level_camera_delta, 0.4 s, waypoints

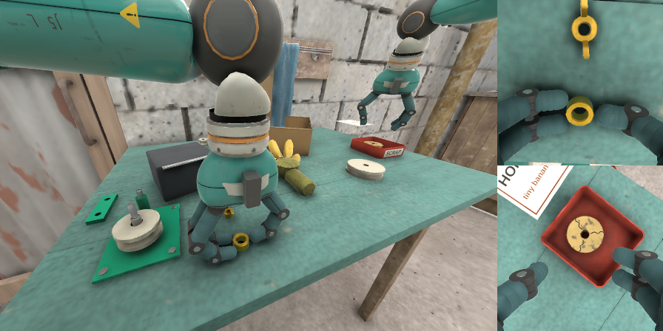R 392 98 504, 17 94 29, 85 1 -52, 59, tips 0 -39 145, 12 38 147, -12 38 147. L -10 202 161, 0 100 1, 93 0 36, 22, tips 0 22 129, 12 -18 130, -12 -18 130. Base. Head -15 26. Camera 201, 0 43 90, 100 0 0

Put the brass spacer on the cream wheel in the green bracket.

R500500500500500500501t500500500i500501500m500501500 L500502500500500500490t500496500i500505500m500507500 B500500500 E499500
